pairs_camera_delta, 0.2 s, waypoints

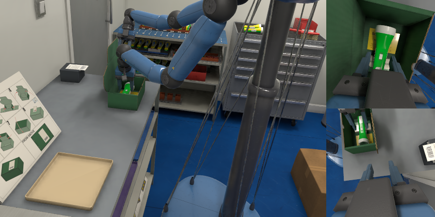R -231 -332 1734, -18 98 -10, -98 -18 3, 44. L -196 -110 1584, -4 72 69, 99 12 -6, 52. Base. Camera 744, 7 -88 -48

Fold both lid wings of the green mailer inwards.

R: position x=+0 y=+0 z=+0 | L: position x=+6 y=-35 z=-28 rotation rx=-3.6 ry=-0.4 rz=+0.3 | base forward=+0 left=+0 turn_left=+0.0
